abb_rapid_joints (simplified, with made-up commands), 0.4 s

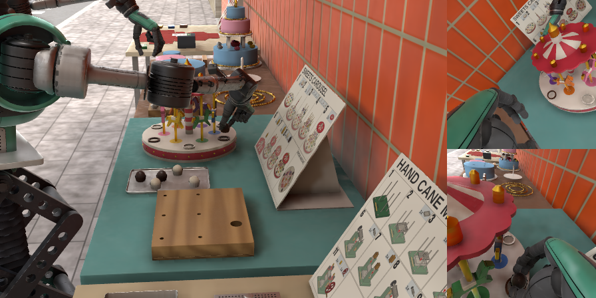R joints 84 27 -91 56 118 -43 -8, 640 -50 57, -23 41 -88, 87 50 0, 21, tips 15 27 125, 23 61 125, 7 66 125, -10 40 61, -22 40 56. L joints 110 63 -97 78 115 -65 -34, 580 326 226, 0 0 -100, -69 72 0, 33, tips 16 -23 124, 24 -71 126, 6 -71 125, -10 -40 65, -22 -39 59. Torso joints 261. Base. Camera -222 -1306 573, 52 77 -37, 83 -56 -1
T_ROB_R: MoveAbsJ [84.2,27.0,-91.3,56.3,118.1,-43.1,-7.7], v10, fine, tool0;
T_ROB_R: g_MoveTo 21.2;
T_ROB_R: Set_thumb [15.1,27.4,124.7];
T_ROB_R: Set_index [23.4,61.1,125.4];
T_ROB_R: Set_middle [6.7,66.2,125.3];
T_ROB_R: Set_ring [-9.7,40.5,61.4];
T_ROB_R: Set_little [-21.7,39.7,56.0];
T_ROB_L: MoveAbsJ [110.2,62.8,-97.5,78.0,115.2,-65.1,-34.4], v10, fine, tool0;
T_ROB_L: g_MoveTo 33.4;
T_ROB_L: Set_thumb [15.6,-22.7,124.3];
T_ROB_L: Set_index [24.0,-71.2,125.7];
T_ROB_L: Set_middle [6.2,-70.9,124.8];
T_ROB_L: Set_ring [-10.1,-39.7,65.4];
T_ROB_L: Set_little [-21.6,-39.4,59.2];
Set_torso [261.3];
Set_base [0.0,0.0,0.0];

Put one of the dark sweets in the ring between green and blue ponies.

T_ROB_R: MoveAbsJ [82.4,25.9,-90.9,54.9,117.7,-42.0,-8.7], v50, fine, tool0;
T_ROB_R: g_MoveTo 6.5;
T_ROB_R: Set_thumb [15.9,33.8,123.0];
T_ROB_R: Set_index [23.4,59.0,124.9];
T_ROB_R: Set_middle [6.6,63.8,124.7];
T_ROB_R: Set_ring [-9.7,40.6,61.2];
T_ROB_R: Set_little [-21.5,39.7,55.9];
T_ROB_L: g_MoveTo 33.3;
T_ROB_L: Set_thumb [15.6,-22.0,123.4];
T_ROB_L: Set_index [24.0,-71.1,125.7];
T_ROB_L: Set_middle [6.1,-70.7,124.9];
T_ROB_L: Set_ring [-10.1,-39.8,65.5];
T_ROB_L: Set_little [-21.0,-39.7,58.4];
Set_base [0.0,-0.2,0.0];
